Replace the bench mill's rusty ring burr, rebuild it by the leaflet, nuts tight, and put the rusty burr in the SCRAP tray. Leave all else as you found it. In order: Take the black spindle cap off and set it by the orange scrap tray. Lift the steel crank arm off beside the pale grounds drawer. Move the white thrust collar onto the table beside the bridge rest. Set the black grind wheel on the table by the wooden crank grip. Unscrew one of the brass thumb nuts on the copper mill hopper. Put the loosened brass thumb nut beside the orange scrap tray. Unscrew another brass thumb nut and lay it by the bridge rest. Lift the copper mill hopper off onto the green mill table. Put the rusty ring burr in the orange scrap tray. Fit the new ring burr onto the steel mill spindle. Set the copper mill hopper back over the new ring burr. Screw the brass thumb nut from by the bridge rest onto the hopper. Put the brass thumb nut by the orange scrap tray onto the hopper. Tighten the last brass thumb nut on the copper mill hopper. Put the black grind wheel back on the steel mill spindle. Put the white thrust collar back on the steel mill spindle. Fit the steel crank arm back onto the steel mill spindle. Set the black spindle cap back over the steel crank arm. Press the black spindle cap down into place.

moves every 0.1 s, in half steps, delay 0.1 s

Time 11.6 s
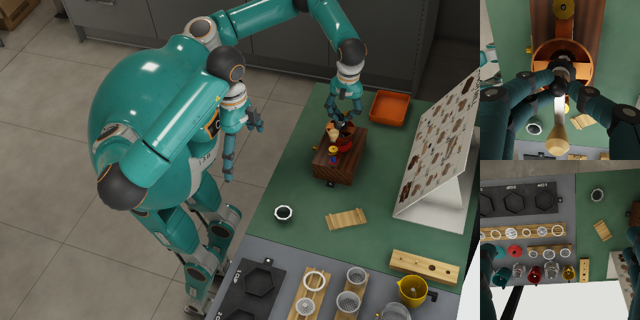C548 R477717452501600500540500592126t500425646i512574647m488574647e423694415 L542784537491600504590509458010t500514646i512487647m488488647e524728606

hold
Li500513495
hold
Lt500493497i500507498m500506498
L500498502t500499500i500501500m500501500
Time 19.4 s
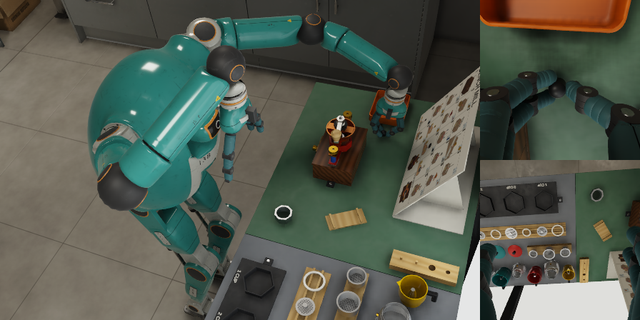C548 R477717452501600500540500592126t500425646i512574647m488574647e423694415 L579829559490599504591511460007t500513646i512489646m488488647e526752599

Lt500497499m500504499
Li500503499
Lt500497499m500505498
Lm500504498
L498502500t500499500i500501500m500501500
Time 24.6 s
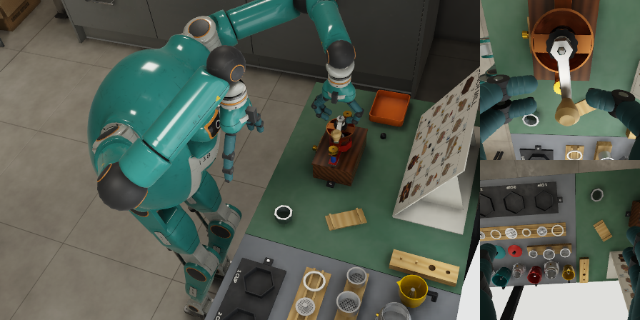C548 R477717452501600500540500592126t500425646i512574647m488574647e423694415 L538780530498600501591502458043t500532630i512472630m488471630e525726603

L502502500t500494499i500504500m500504500
L502510500500496500500t500494500i500505500m500505500
L504520499500490500500i500505500
L506528499500484500500t500497500i500505500m500505500
L506530499500480500500t500498500i500505500m500504500
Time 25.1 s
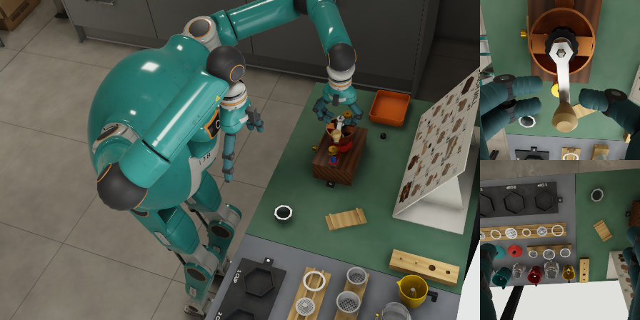C548 R477717452501600500540500592126t500425646i512574647m488574647e423694415 L539784530498600501593503462032t500525630i512477630m488476630e525727603

L504528499500484500500t500497500i500505500m500504500e500506500
L502524500498492500500t500497500i500505500m500504500e500504502
L502522500t500496500i500505500m500504501
L500524500t500496499i500505500m500504500
L500512500500500500500t500496500i500505500m500505500
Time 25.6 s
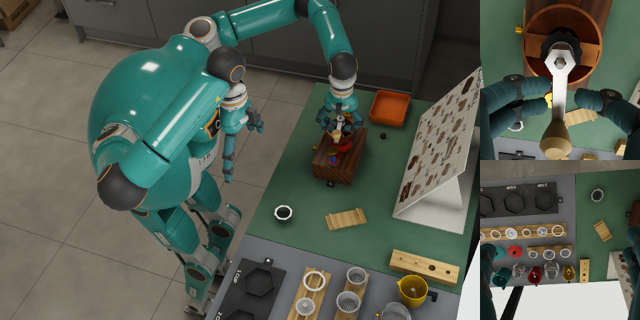C548 R477717452501600500540500592126t500425646i512574647m488574647e423694415 L539791530497600500596503471021t500521630i512485630m488482631e525730603

L500504500t500496500i500499500m500505500
Lt500496500i500499500m500505500
Lt500496500m500505500
Lt500496500m500505500
Lt500499499i500501499m500501499
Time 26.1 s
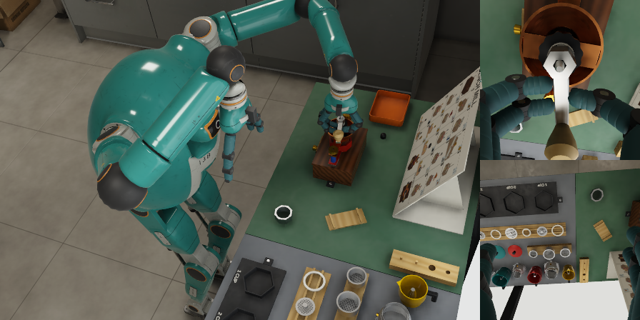C548 R477717452501600500540500592126t500425646i512574647m488574647e423694415 L539792530497600501596503471012t500516630i512486631m488488631e525730603

Lt500497497i500504498m500503498
Lt500493495i500506497m500505496
Li500506497m500506496
Lt500492496i500506498m500507497
L500498500i500506498
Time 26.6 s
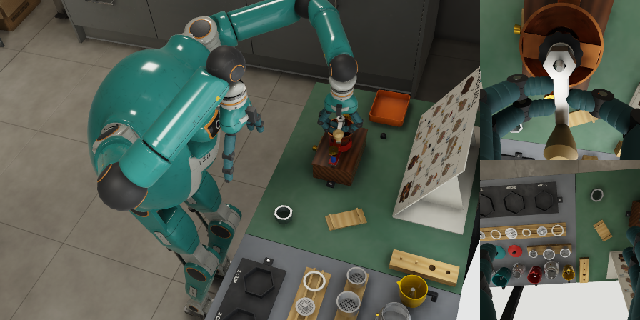C548 R477717452501600500540500592126t500425646i512574647m488574647e423694415 L539792530497600501596503471009t500515629i512487630m488489630e525730603

L500490500
L500482500
L500472500
L500462500
L496450501
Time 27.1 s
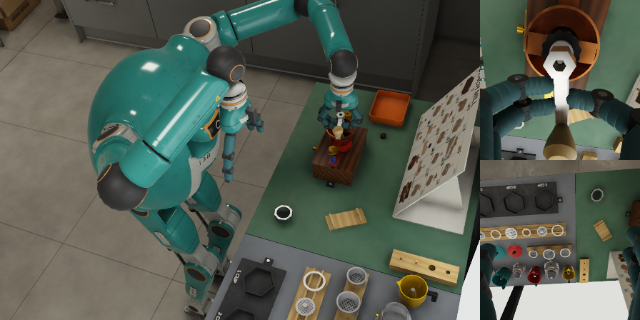C548 R477717452501600500540500592126t500425646i512574647m488574647e423694415 L539787530497600500596503471009t500514629i512487630m488489630e525729603

L488448502500502500500
L471472507
L455502510500502500500
L444536514500504500500
L438562516
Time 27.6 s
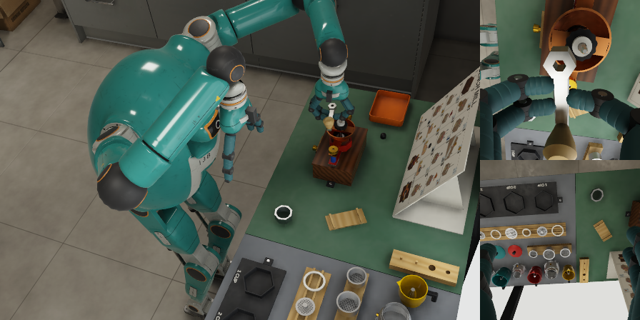C548 R477717452501600500540500592126t500425646i512574647m488574647e423694415 L532781531498600500595502470009t500514629i512487630m488489630e524725605

L438576516500504502500
L441580513500506502500
L443584512500506500500e501530506
L445586512500504500500
L449586511500504500500
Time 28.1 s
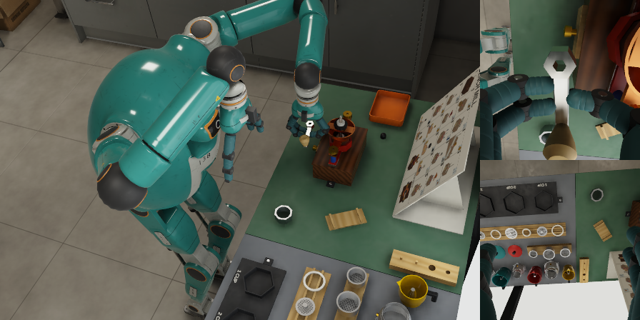C548 R477717452501600500540500592126t500425646i512574647m488574647e423694415 L514805536498600501594502465009t500514629i512487630m488489630e524734609

L452590513500506502500
L455590510500506500500
L461588509500504500500
L471576507
L483562505500502500500e499534494
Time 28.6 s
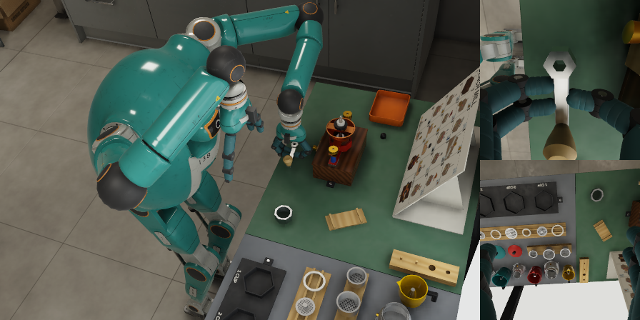C548 R477717452501600500540500592126t500425646i512574647m488574647e423694415 L503827539497600501592503461009t500514629i512487630m488489630e525747608

L492544501
L498526500
L500512500
L502504500
Lt500494497m500507496
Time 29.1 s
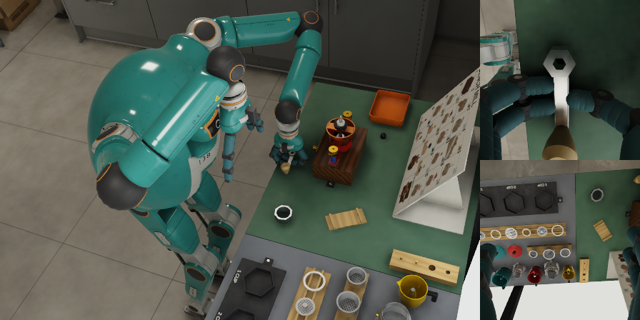C548 R477717452501600500540500592126t500425646i512574647m488574647e423694415 L501835539497600501592503460009t500514628i512487630m488489630e524753606

hold
Lt500495498i500505498m500505497
L502500500t500498499i500502499m500502499
L502498500t500501500i500499500m500499500
Lt500502500i500498500m500498500
Lt500503500i500497500m500497500
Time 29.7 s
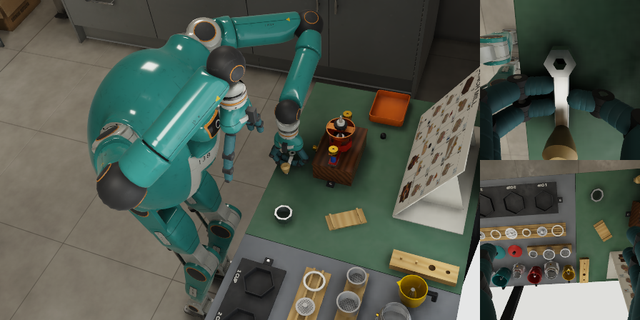C548 R477717452501600500540500592126t500425646i512574647m488574647e423694415 L501835539497600501592503460011t500515629i512487630m488488630e524753606

L500498502t500504500i500496500m500496500
Lt500505500i500496500m500494500
Lt500503501i500497500
Lt500501501i500498500
hold
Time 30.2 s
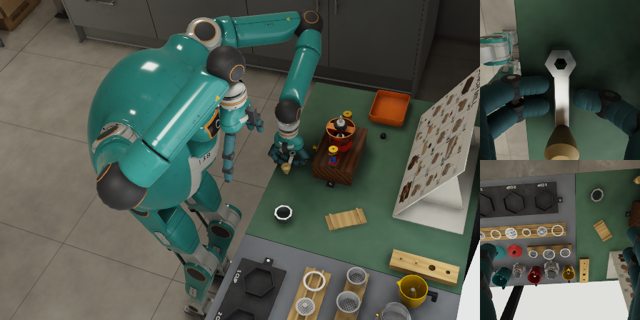C548 R477717452501600500540500592126t500425646i512574647m488574647e423694415 L502835539497600501592503460022t500521629i512482631m488482630e524753607

hold
L500480500t500503500i500496500m500496500
L502456500t500511501i500489500m500489500
L508432499
L516416499
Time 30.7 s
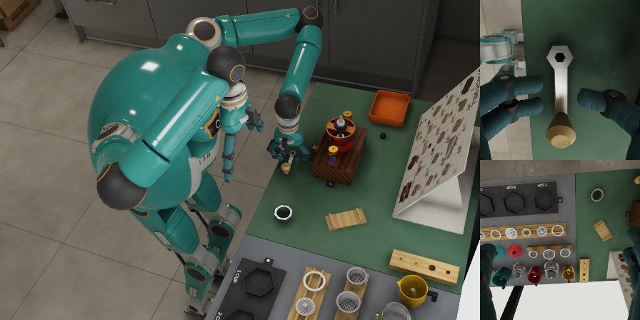C548 R477717452501600500540500592126t500425646i512574647m488574647e423694415 L502828539497600501592503460035t500527630i512474631m488475630e524750607

L526406499e499436514
L535406500t500500499e495436515
L544408498e493444516
L555410498e491450516
L561418499e492460512
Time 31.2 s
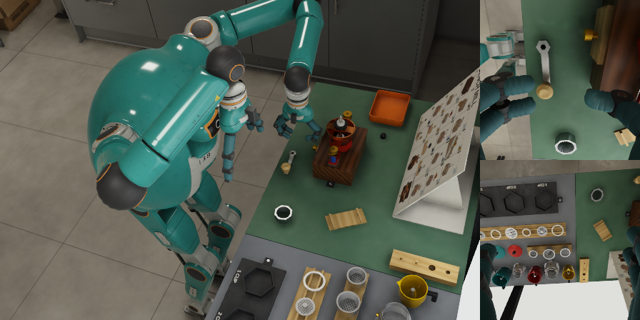C548 R477717452501600500540500592126t500425646i512574647m488574647e423694415 L511803539497600501592503460044t500531629i512470631m488470630e523734611

L567422498e493464505
L575430498
L579434498
L579450498
L573468499
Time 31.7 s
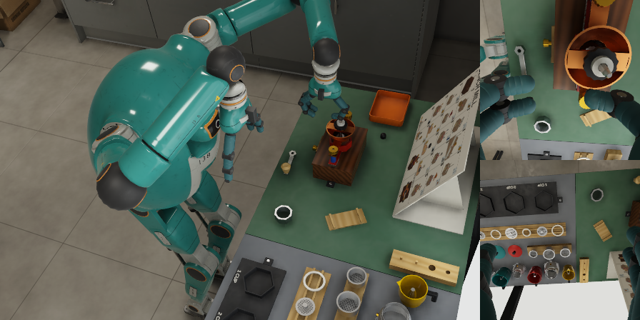C548 R477717452501600500540500592126t500425646i512574647m488574647e423694415 L531783538497600501592503461044t500531629i512470631m488470630e522725612

L555494498500500498500
L534512498
L514514499
hold
hold
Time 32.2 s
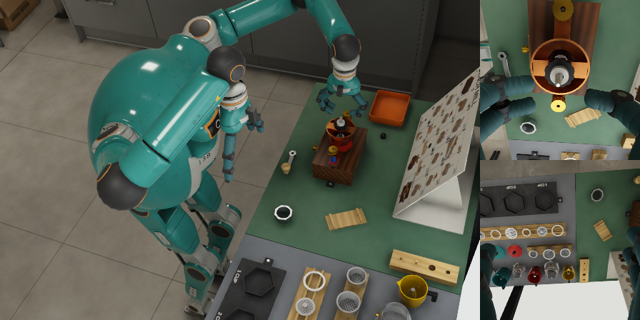C548 R477717452501600500540500592126t500425646i512574647m488574647e423694415 L542782538497600501592503460044t500531629i512470631m488470630e523726609

L500500500
L500504500t500495500i500504500m500504500
L500518500t500494500i500505500m500505500
L498532500i500505500
L498538500t500497500i500505500m500505500
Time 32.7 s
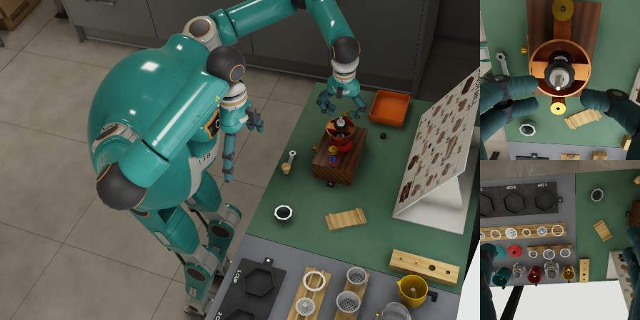C548 R477717452501600500540500592126t500425646i512574647m488574647e423694415 L542785538498600501592503460036t500526629i512473631m488474630e523726609

L500536500i500505500m500505500
L500532502t500498500i500505500m500505500
L500526500t500498500i500505500m500505500
L500514500t500497500i500505500m500505500
Lt500497500i500505500m500505500
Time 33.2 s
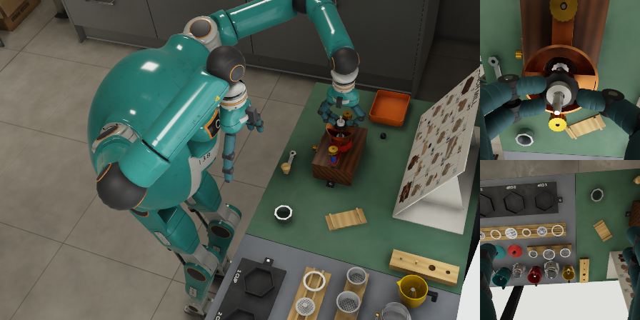C548 R477717452501600500540500592126t500425646i512574647m488574647e423694415 L542793538497600501592503460025t500523629i512481631m488481630e523731610

Lt500497500i500505500m500505500
Lt500496500i500505500m500505500
Lt500496500i500505500m500505500
Lt500496500i500500499m500499500
Lt500500499i500501499m500501499
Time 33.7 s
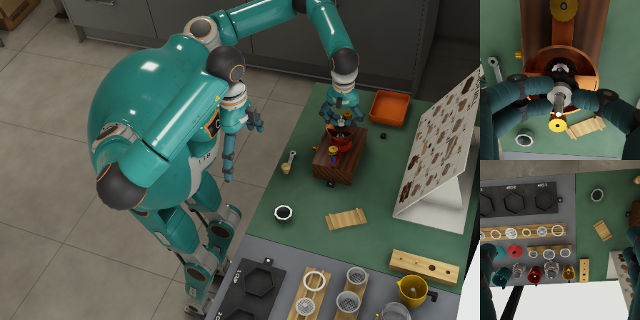C548 R477717452501600500540500592126t500425646i512574647m488574647e423694415 L542793538498600501592503460015t500519629i512487631m488486631e523731610

Lt500497498i500503498m500503498
Lt500495497i500506497m500506497
hold
Lt500494497i500507497m500507497
L500498500t500494498
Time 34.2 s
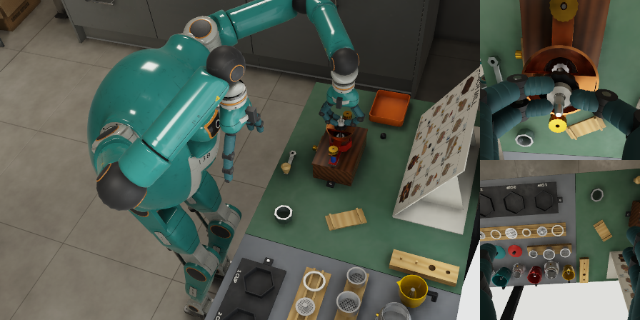C548 R477717452501600500540500592126t500425646i512574647m488574647e423694415 L542793538498600501592503460014t500518628i512487630m488486630e523731610

L500492500
L500482500
L500472500i500506497
L500464500
L502446498
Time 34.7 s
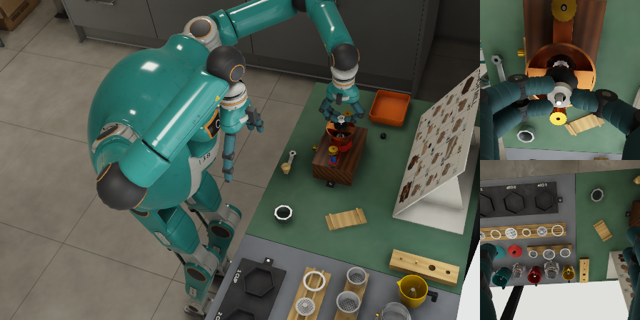C548 R477717452501600500540500592126t500425646i512574647m488574647e423694415 L542789538498600501592503460014t500518629i512487631m488487630e523729610

L503432493
L504438475e502468475
L506456456
L510488435
L514518420
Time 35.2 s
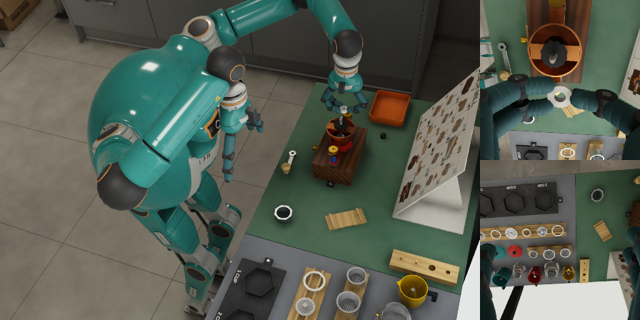C548 R477717452501600500540500592126t500425646i512574647m488574647e423694415 L543774531498600501592503461014t500518629i512487631m488487630e524723604

L514548420
L513566426
L510578435
L508582442
L507588452
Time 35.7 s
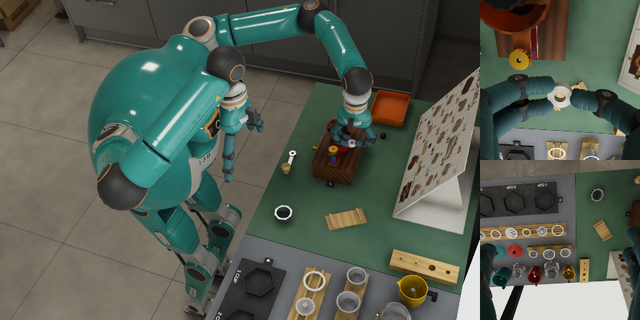C548 R477717452501600500540500592126t500425646i512574647m488574647e423694415 L546790511497600502592503461014t500518629i512487631m488487630e527730584

L509592458
L506596464
L505598471
L504598479
L503594485
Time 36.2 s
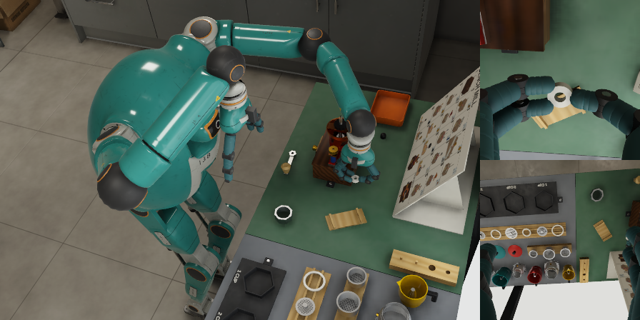C548 R477717452501600500540500592126t500425646i512574647m488574647e423694415 L548817501497600502592503460014t500518629i512487631m488487630e526744571

L501580492
L501564496
L502544498
L500528500
L500514502
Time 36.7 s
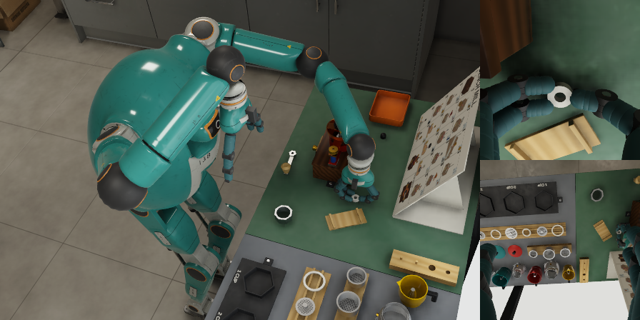C548 R477717452501600500540500592126t500425646i512574647m488574647e423694415 L548834499498600501592503460014t500518629i512487631m488487630e524756566

hold
hold
L498502500t500495498i500504498m500505497
L498500500t500498499i500502499m500502499
L498498500t500501500i500499500m500499500
Lt500502500i500498500m500498500
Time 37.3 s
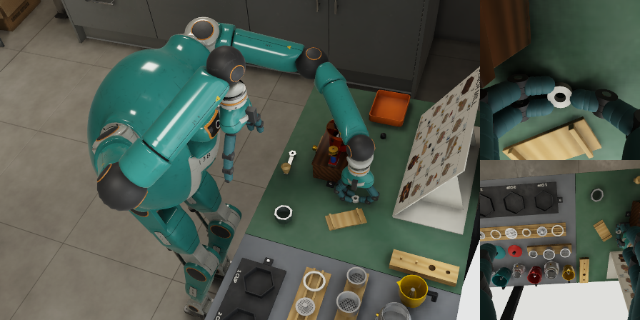C548 R477717452501600500540500592126t500425646i512574647m488574647e423694415 L548835499498600501592502460014t500518629i512487630m488487630e524756566

Lt500504500i500496500m500496500
Lt500505500i500495500m500495500
Lt500503500i500494500m500494500
Lt500501500m500496500
Lt500499501
